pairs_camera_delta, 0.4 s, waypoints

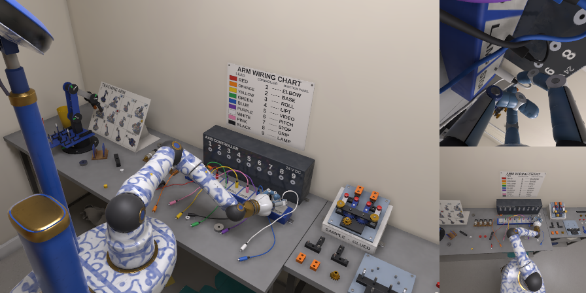R 253 226 1459, 77 -6 63, 23 -90 -37, 26, tips 0 28 101, 15 7 141, -16 7 142. Base. Camera 1841, 1 -85 -53

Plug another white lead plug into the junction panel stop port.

position x=+0 y=+0 z=+0 rotation rx=-0.1 ry=-0.1 rz=+0.2 grip=-2 thumb thumb_x=+0 thumb_y=+0 thumb_z=+1 index index_x=-2 index_y=+1 index_z=+5 middle middle_x=+2 middle_y=+1 middle_z=+5 | base forward=+0 left=+0 turn_left=+0.0
